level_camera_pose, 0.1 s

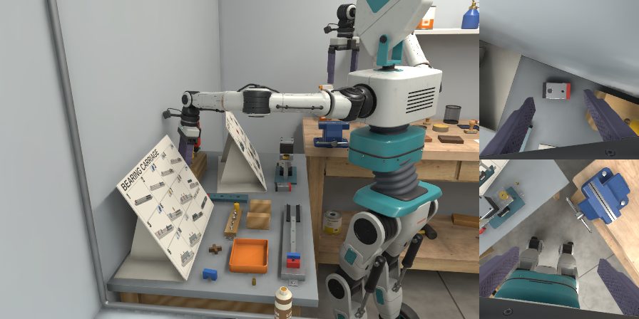R 421 236 1595, 0 100 0, 80 0 59, 128. L -222 517 1338, -19 98 -4, -36 -3 93, 80. Base. Camera 623, -1 34 94, 100 2 0
R605559649500600500580500559128 L445629584481598496464497593080 B500500500

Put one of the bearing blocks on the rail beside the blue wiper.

L443638583480598496479499598080
